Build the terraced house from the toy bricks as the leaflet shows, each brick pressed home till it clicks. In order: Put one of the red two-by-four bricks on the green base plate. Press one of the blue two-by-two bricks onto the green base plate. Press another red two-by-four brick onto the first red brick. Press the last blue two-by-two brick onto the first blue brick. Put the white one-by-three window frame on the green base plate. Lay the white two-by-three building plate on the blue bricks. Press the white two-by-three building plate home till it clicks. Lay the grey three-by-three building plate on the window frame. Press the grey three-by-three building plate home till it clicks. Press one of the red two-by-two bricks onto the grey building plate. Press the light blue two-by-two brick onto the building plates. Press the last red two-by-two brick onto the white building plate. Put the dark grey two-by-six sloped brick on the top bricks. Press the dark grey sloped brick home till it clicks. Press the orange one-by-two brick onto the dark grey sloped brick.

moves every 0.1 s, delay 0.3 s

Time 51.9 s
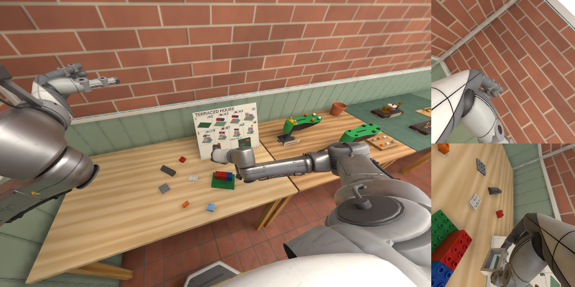C543 R506652375509582557402497520026t513519634i516576635m507547570r489545561e609590326 L425530345542498591591501458104t509510633i525388635m506387635r489387631e363583263

R497523482t504543485
R499524492t504543485
R500520497t504543485
R500514499t504543485
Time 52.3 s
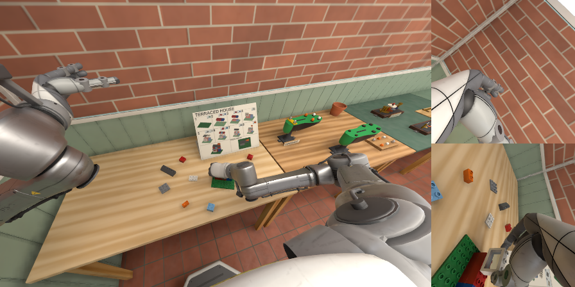C543 R504658359506582557401497516027t513519634i516576635m507548567r489547560e610597320 L425530345542498591591501458104t509510633i525388635m506387635r489387631e363583263

R500509499t504543485
R500504499t504543485
Rt504543485
Rt504543485
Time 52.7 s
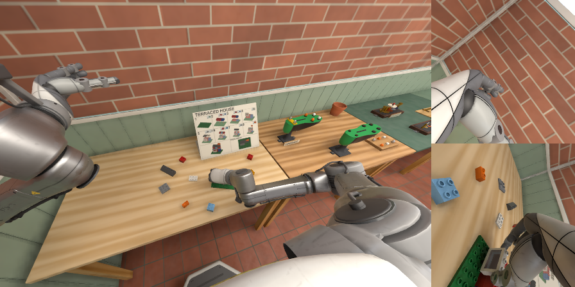C543 R503666357506582557401497516027t513519634i516576635m507548567r489547560e609603316 L425530345542498591591501458104t509510633i525388635m506387635r489387631e363583263

Rt504543485
R500499500t504543485
R501500501500500499500t504543485
R501501503t504543485
R501502502t504543485
R500502500t504543485
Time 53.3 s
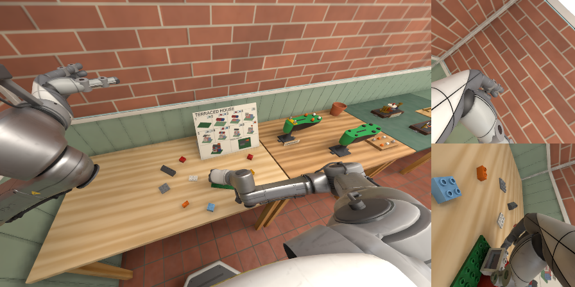C543 R503666358506582557401497516027t513519634i516576635m507548567r489547560e609604316 L425530345542498591591501458104t509510633i525388635m506387635r489387631e363583263

R500502499t504543485
R500502499t504543485
R500503500t504543485
R500505501t504543485
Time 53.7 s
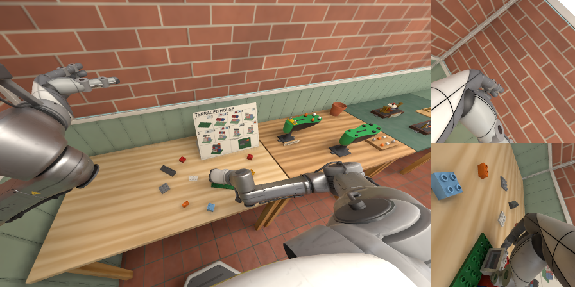C543 R504668359507582557401497516027t513519634i516576635m507548567r489547560e609604316 L425530345542498591591501458104t509510633i525388635m506387635r489387631e363583263

R501507501t503543485
R501509502t503543485
Rt503543485
R501507502t505544485
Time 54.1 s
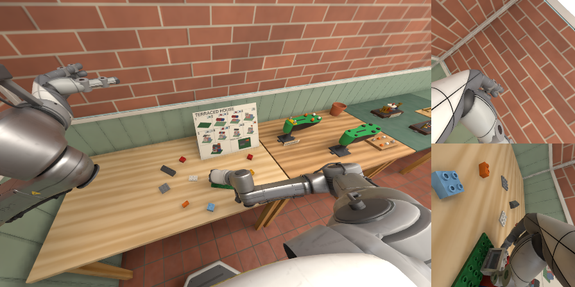C543 R504669359507582557401497516027t513519634i516576635m507548567r489547560e608605316 L425530345542498591591501458104t509510633i525388635m506387635r489387631e363583264

Rt505544485e498499502
Rt505544485
Rt505544485
R501506501t503534491i505467488
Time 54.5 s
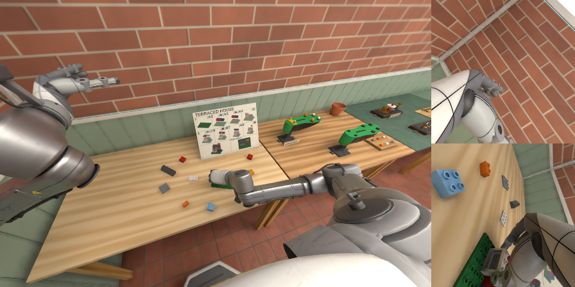C543 R503669360507582557401497516027t513518634i516575635m507548567r489547560e608605317 L425530346542498591591501458104t509510633i525388635m506387635r489387631e363583264

R501503501t501512499i502488498
R502500500t500500499i500501500
R502499500t500500499
R501498500500500500500t500499500i500501500
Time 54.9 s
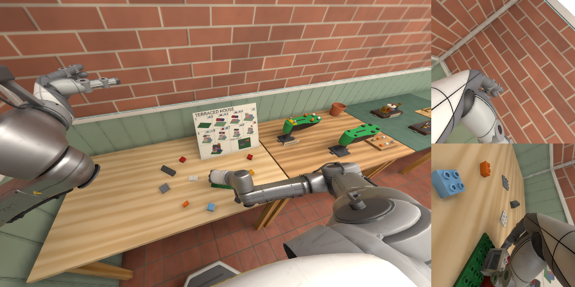C543 R503670360507582557401498516028t513518634i515575635m507548567r489547560e608605317 L425530346542498591591501458104t509510633i525388635m506387635r489387631e363583264

R500492499
R500486497t500498500i501502500
R501481494498504502500t500497500i501506500m500499504r500498503
R501478492495507503500t499496500i500510500m500499506r500497507
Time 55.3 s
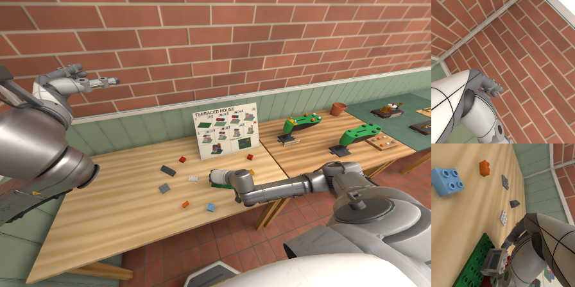C543 R504669359507582557401498516031t513515633i515578635m507548567r489547560e608604317 L425530345542498591591501458104t509510633i525388635m506387635r489387631e363583263

R501482490495508504500i500509500m500500507r500497507
R501489489496507504500t500499500m500500507r500499506
R501494492498505502500m500500506r500500504
Ri500501500r500500503
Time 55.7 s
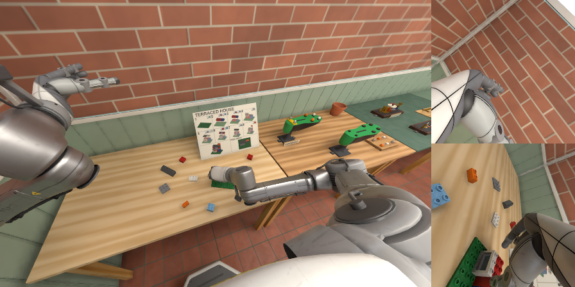C543 R504661357508585553403495522038t512512634i516586635m507547572r489544565e610601318 L425530345542498591591501458104t509510633i525388635m506387635r489387631e363583263

Rm500500502
hold
Rm500500501
hold
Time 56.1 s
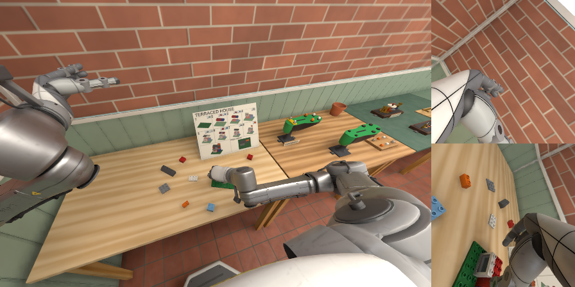C543 R504659354509586550404493529040t512512634i516589635m507547579r489544571e610602316 L425530345542498591591501458104t509510633i525388635m506387635r489387631e363583263

Rt500500501i500502501
Rt499495501i500507501
Rt498488501i500514500
Rt497482500i500518499
Rt498484498i501515498
hold
Ri500502499
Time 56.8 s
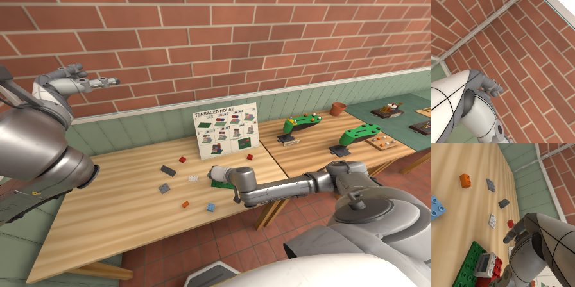C543 R504659354509586550404493528055t511503635i516601636m507547580r489544571e610602316 L425530345542498591591501458104t509510633i525388635m506387635r489387631e363583263

hold
hold
R493497501498499500500t501507501i500499500
R485494503496498501500t502510501i500496500
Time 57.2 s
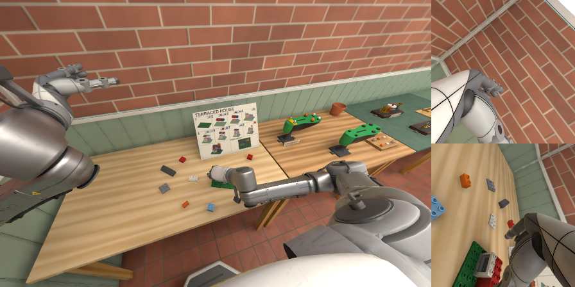C543 R504659354509586550404493528072t509490633i517609635m507547580r489544571e610602316 L425530345542498591591501458104t509510633i525388635m506387635r489387631e363583263

R476490507493496501500t502512501i500494500
R470489510490495501500t502511500i500496498
R470491510489495501500t502510497i500499498
R473494508489495501500t502510494i500499498e477483527
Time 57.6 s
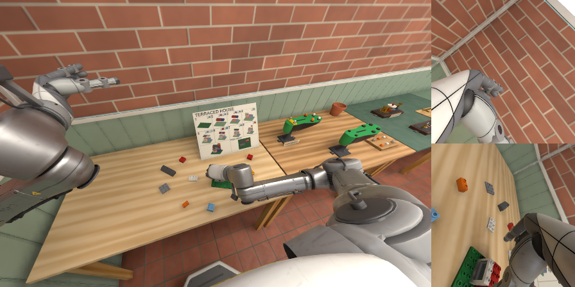C543 R500658355507589546404494526060t510498634i516601637m507547580r489544571e608602319 L425530345542498591591501459104t509510633i525388635m506387635r489387631e363583263

R475495507490495502500i500497499e478482525
R476496508490494502500t501504495i500493496e478482523
R477501507489494501500t501502497i500490492
R478506507489495501500t500504499i500495500
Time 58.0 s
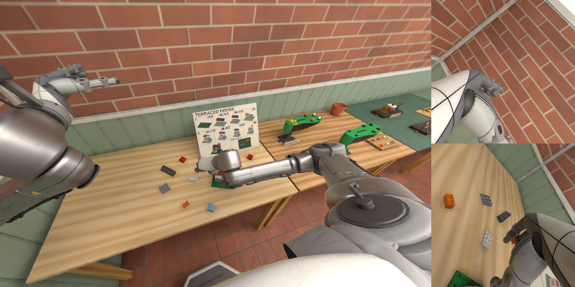C543 R487655359503595531402496520044t513512630i516598636m507547580r489544571e598595331 L425530345541498591591501459104t509510633i525388635m506387635r489387631e364583263

R479508507490495500500t501515497i501486501m500500498r500500498
R480510507490495500500t500500499i500499497m500499500r500500501
R482519506488495500500t499504501i500494498m500500499r499500500
R485527505488494500500t500513499i502485496m500500497r500500498
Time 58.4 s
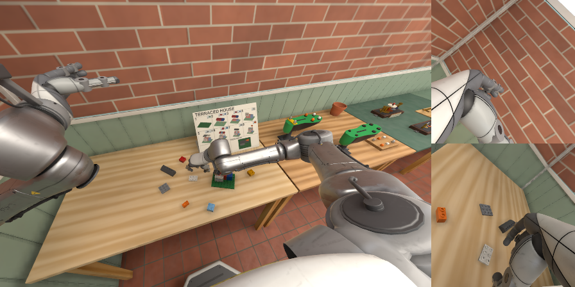C543 R477657362500599516401498512035t514517626i516588633m507547580r489544571e588588340 L425530345541498591591501459104t509510633i525388635m506387635r489387631e363582263

R490527504491495500500t502528492i504471491r500500497
R496524502493497500500t501521493i503479492m500500497r500500497
R499518500t498489500i498510497m500500502r500500503
R500512499498499500500t497481503i497521501m500499504
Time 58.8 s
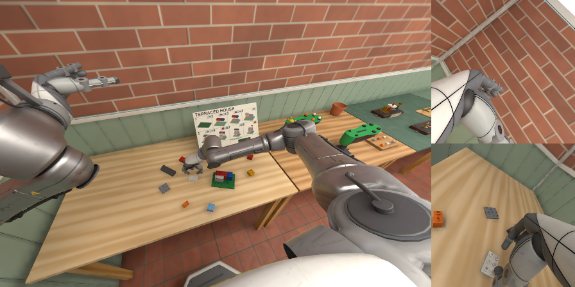C544 R469666365499600499400499503013t516530625i518571629m507547577r489544569e576584346 L425530345541498591591501459104t509510633i525388635m506387635r489387631e364582263

Rt497480501i497520500
R501501498t498487502i499513502m500500502
Rt498491503i499509503
hold
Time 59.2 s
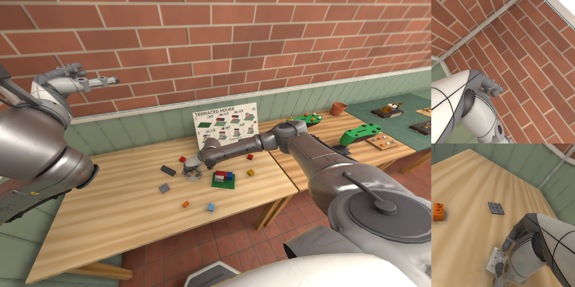C544 R468674365500600493400500501018t516527623i517575624m507546579r489544571e569584347 L425530345542498591591501458104t509510633i525388635m506387635r489387631e364582263

hold
R500501499
R500503499
R500506499
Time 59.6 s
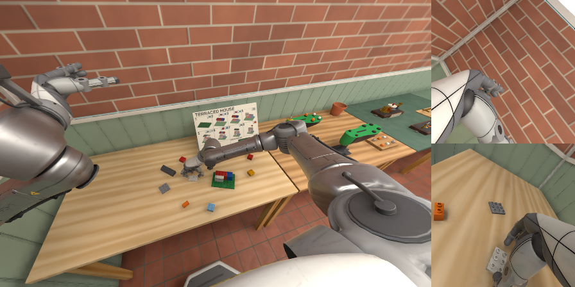C544 R468674365500600493400500501034t514516626i516586627m507547580r489544571e569584347 L425530345542498591591501458104t509510633i525388635m506387635r489387631e364582263

R500508499
R501507498
R501504498
hold
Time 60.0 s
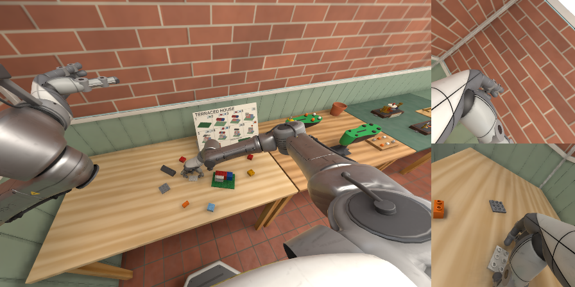C544 R468676365500600493400500501034t514516626i516586627m507547580r489544571e568585347 L425530345542498591591501458104t509510633i525388635m506387635r489387631e364582263

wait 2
Rt500501498i500498498
R501501499500501500500t501505497i500495497
Ri500495497
Ri501495499
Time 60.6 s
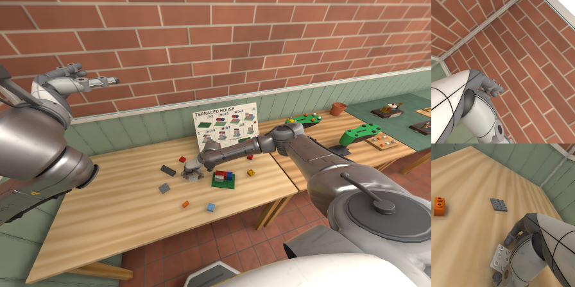C543 R468678365500600493400500501035t514516625i516586627m507547580r489544571e568587347 L425530345542498591591501458104t509510633i525388635m506387635r489387631e363582263

Ri500496500
Ri500495500
Rt499498501i500499499
Rt500502501i501497499m500500498r500500498
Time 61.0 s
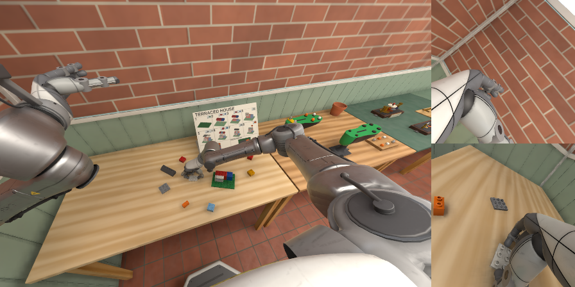C544 R468678365500600493400500501027t515520623i517581623m507547580r489544571e568587346 L425530345542498591591501458104t509510633i525388635m506387635r489387631e364582263

Rt500504501i501496499m500500496r500500497
Rt500505499i500495499r500500497
Ri500496499m500500497r500500497
Rt500504498m500500497r500500497
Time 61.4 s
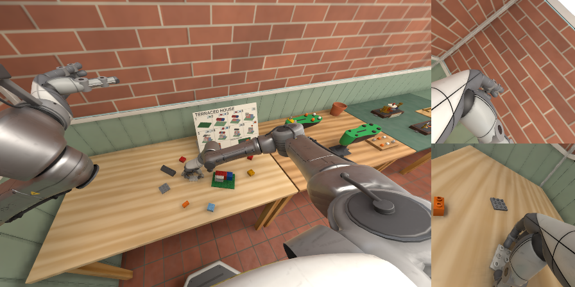C544 R468678365500600493400500502027t514519623i517578623m507547579r489544570e568587347 L425530345542498591591501458104t509510633i525388635m506387635r489387631e364582263

R500500499t500505498i501494499m500500497r500500497
R500499499t500505499m500500497r500500497
R500493499t500505499m500500497r500501497
R501486499
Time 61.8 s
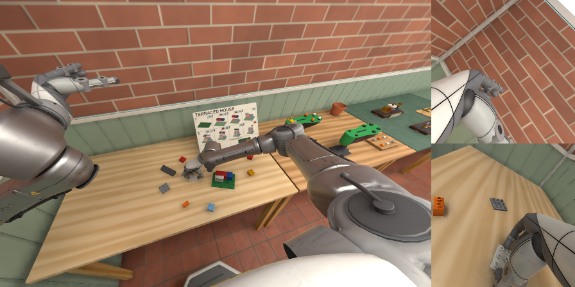C543 R468678365500600493400500502025t515520622i517576623m507547575r489544566e568587347 L425530345542498591591501458104t509510633i525388635m506387635r489387631e364582263

R505476499m500501498r500501498
R511468498500501500500
R525467498500503500500
R540471499500503500500e538474497
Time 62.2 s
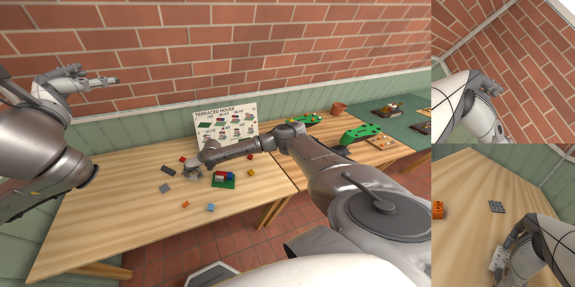C544 R469674365500600493400500502025t515520622i517576623m507547571r489545563e569585347 L425530345542498591591501458104t509510633i525388635m506387635r489387631e364582263

R553480499499504500500
R558489500499505500500
R557497499499504500500
R552500499499503500500
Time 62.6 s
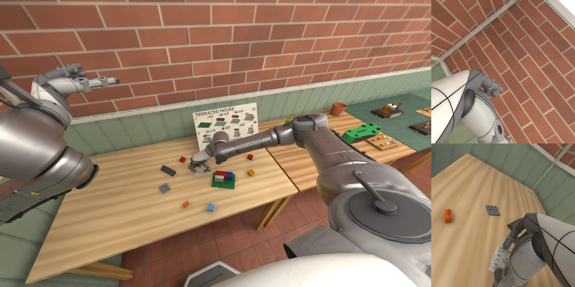C544 R481661365499600494400500506025t515520622i517576623m507548570r489545562e582577347 L425530345542498591591501458104t509510633i525388635m506387635r489387631e364583263

R545502499499503499500
R537503499499503499500
R529505499
R521506499500501500500
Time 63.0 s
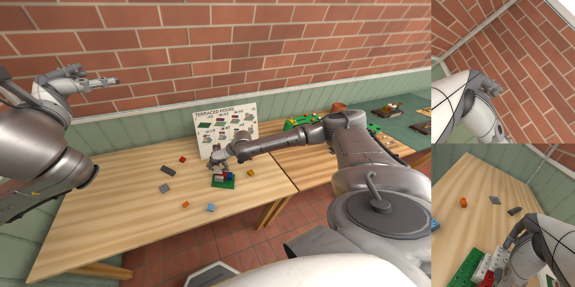C543 R505660365499600493401499512025t515520622i517576623m507548570r489545562e601569339 L425530345542498591591501458104t509510633i525388635m506387635r489387631e363583263

R511508499
R504508499
R500504499
hold
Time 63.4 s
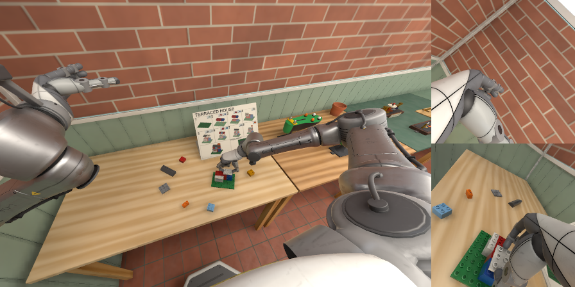C543 R517662365499600492401500514025t515520622i517576623m507548570r489545562e609565335 L425530345542498591591501458104t509510633i525388635m506387635r489387631e363583263

hold
R499499498
hold
R500499499497500500500
R500499501492501501500e487492511
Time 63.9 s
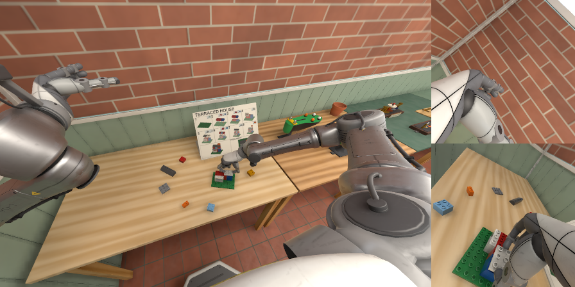C544 R517664365499600492401500514025t515520622i517576623m507548570r489545562e609567334 L425530345542498591591501458104t509510633i525388635m506387635r489387631e363583263

R499499501491502501500
hold
hold
hold
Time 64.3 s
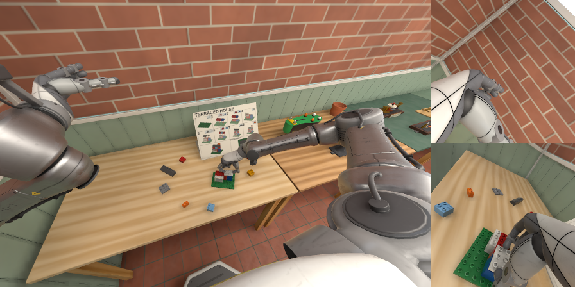C543 R517665365498599487401500515025t515520622i517576623m507548570r489545562e607565336 L425530345542498591591501458104t509510633i525388635m506387635r489387631e363583263

hold
hold
R499499499
R498499499
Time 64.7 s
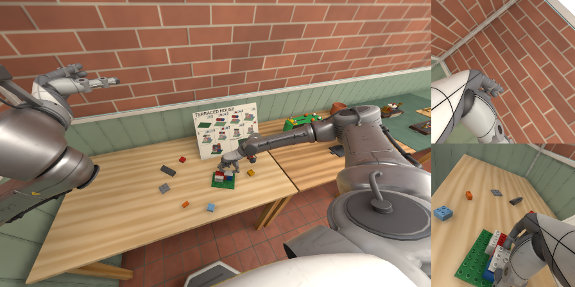C544 R517664365497598483401500516025t515520622i517576623m507548570r489545562e606564337 L425530345542498591591501458104t509510633i525388635m506387635r489387631e363583263

hold
hold
hold
R500500498
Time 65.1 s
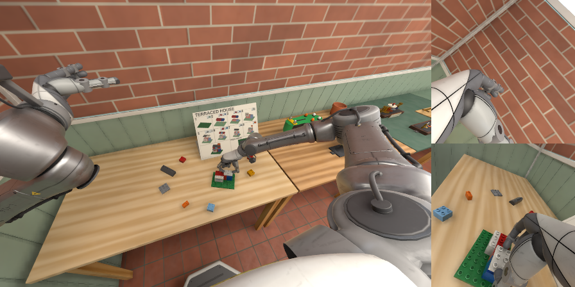C544 R517664365498598483401500516025t515520622i517576623m507548570r489545562e606564337 L425530345542498591591501458104t509510633i525388635m506387635r489387631e363583263

R500502499499500501500
R499503499
R500502499
R500501498
R500501498
R500502498
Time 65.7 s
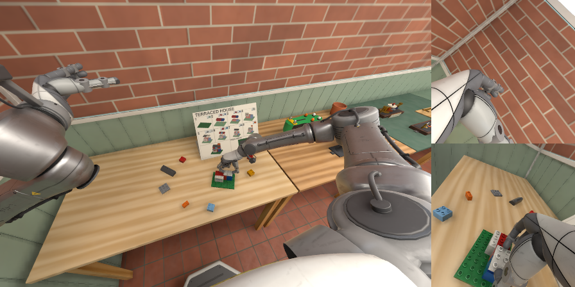C544 R517665365497598482401500516025t515520622i517576623m507548570r489545562e606565337 L425530345542498591591501458104t509510633i525388635m506387635r489387631e363583263

hold
R500502499
hold
R500502498
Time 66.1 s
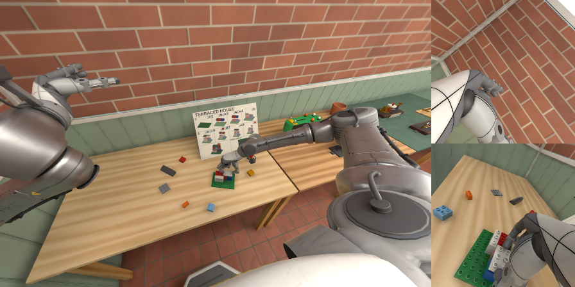C543 R517666366497598482401500516025t515520622i517576623m507548570r489545562e606566337 L425530345542498591591501458104t509510633i525388635m506387635r489387631e363583263

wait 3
R500501498
R500499498
R500497498
R500495498
R500495499
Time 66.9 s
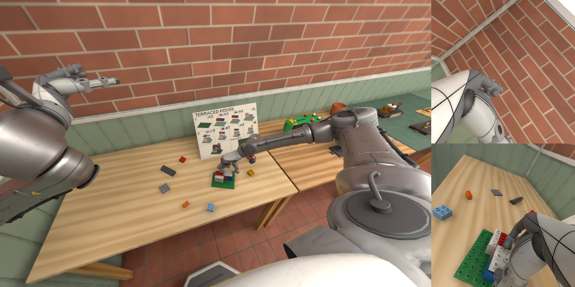C543 R517666366497598482401500516026t515520622i518576623m507548570r489545562e606566337 L425530345542498591591501458104t509510633i525388635m506387635r489387631e363583263

R500497499
hold
hold
R500499499498500500500
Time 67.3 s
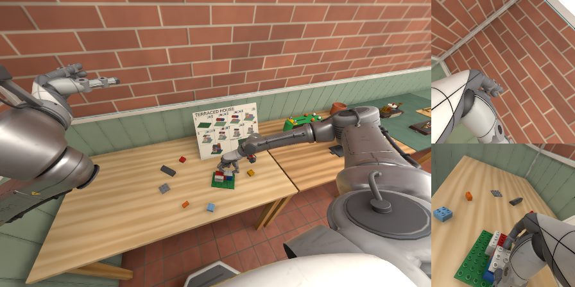C544 R517665365497598482401500516026t515520622i518576623m507548570r489545562e606565337 L425530345542498591591501458104t509510633i525388635m506387635r489387631e363583263

R501500499496501500500
R500500499497501500500
R500501499
R500502499
R499502498
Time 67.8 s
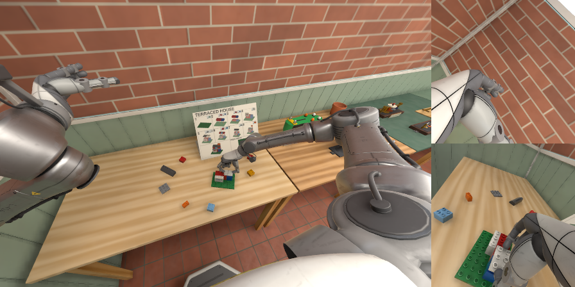C544 R517665365496598479401500517026t515520622i518576623m507548570r489545562e606566337 L425530345542498591591501458104t509510633i525388635m506387635r489387631e363583263

R499501498
hold
R500501499
hold
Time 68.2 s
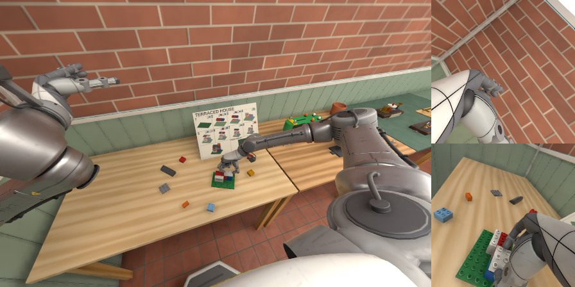C544 R517666365496597478401500517026t515520622i518576623m507548570r489545562e605566337 L425530345542498591591501458104t509510633i525388635m506387635r489387631e363583263

hold
hold
R500499499t500503500i500497499
Rt500501500i500500501
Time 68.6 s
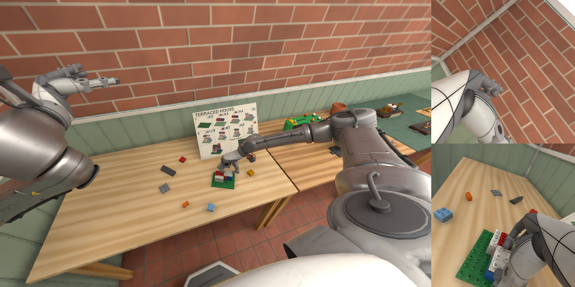C543 R517666365497597478401500517026t515520622i517576623m507548570r489545562e605567337 L425530345542498591591501458104t509510633i525388635m506387635r489387631e363583263

Rt500499500i500501500
R499498498
R498492498501500500500t500498500i500502500
R496487499503500499500t499496502i499506500m500499503r500499503
R489488499508500498500t498494506i499509504m500499506r500499505e496487505
R481492498512500498500t499497504i499508504m500500506r500499506e494495505
R481498497510500499500t500500501m500500506r500499505e495508502
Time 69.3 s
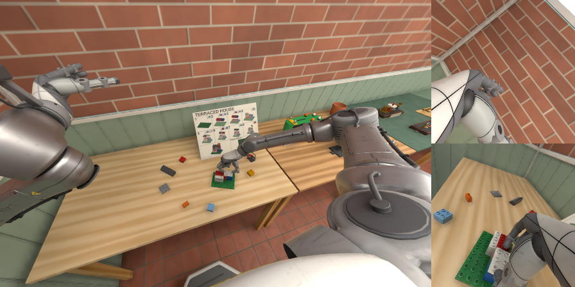C544 R516664365497598479401500517028t514518622i517577623m507548570r489545562e606566337 L425530345542498591591501458104t509510633i525388635m506387635r489387631e363583263

R487505497506500500500t500501499r500500504e496515500
R494508498e496513500
R499509499502500500500m500500501e497509500
R501510499r500500501e496508501
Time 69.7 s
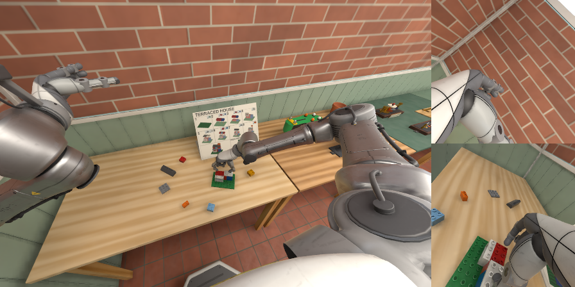C543 R510662366500600492401501517035t513515626i516586627m507547578r489543569e604564339 L425530345542498591591501458104t509510633i525388635m506387635r489387631e363583263

R501512499e495510501
R501513500t500500502
R501515500
Rt500501504
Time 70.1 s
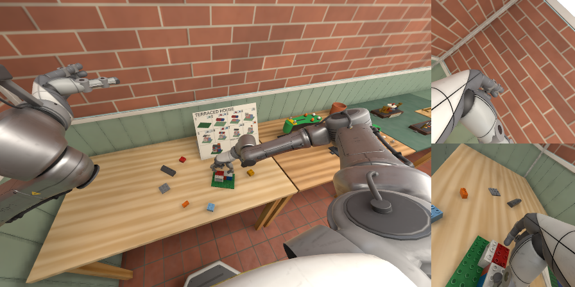C543 R509664366500600495401501517036t514515624i516586627m507547580r489544571e603568339 L425530345542498591591501458104t509510633i525388635m506387635r489387631e363583264

hold
Rt500503505
Rt500503505
R503512499t500504505
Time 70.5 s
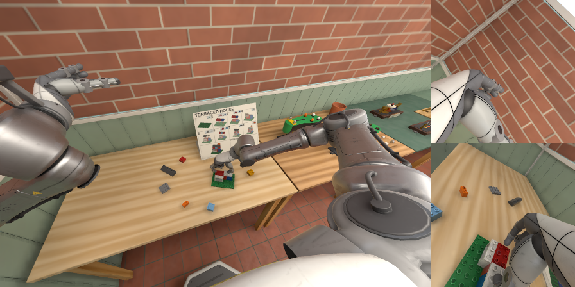C543 R508665367502600495402502517037t513513623i516586627m507547580r489544571e602569340 L425530346542498591591501458104t509510633i525388635m506387635r489387631e363583264

R503506499t500504505
R502498499t500504504
R501493499t500503503
R499488498
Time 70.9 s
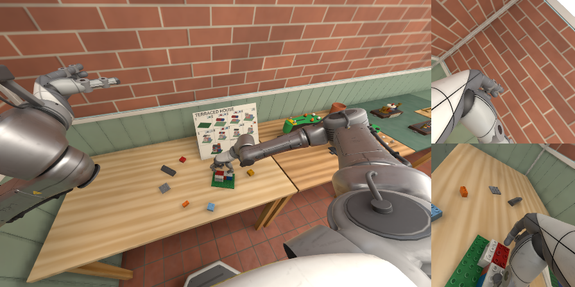C543 R509665367502600495402503517036t513514625i516586627m507547580r489544571e602568340 L425530346542498591591501458104t509510633i525388635m506387635r489387631e363583264

R488484495500502502500t500499498
R474485492500504501500t500498497
R459490489500507501500
R449494488500510501500
